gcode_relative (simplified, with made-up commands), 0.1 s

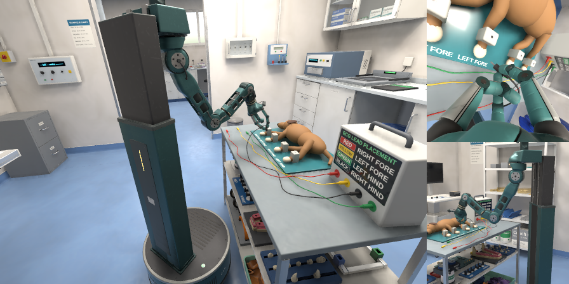R 461 -272 116, -5 -60 -80, -73 -53 44, 17, tips 0 30 105, 10 6 154, -9 5 155. Base. Camera -553 -673 518, 72 55 -42, 59 -81 -5

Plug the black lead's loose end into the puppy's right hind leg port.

G91 G1 X-4.1 Y-17.6 Z0.0 A-1.8 B3.6 C-0.9 S2.8
